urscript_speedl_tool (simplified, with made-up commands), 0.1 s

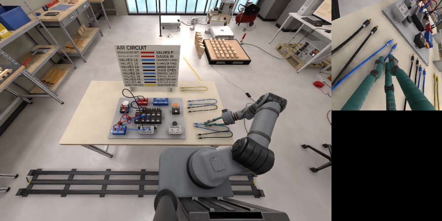R 338 831 406, -77 64 4, -64 -77 4, 18. Base. Head 0 57. Camera 841, 0 84 54, 100 0 0

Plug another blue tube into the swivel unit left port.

speedl(in_tool([0.000, -0.009, 0.006, 0.00, 0.00, 0.00]), a=5)
rq_move(220)
set_base([0.000, 0.000, 0.00])
set_head([0.00, 0.00])
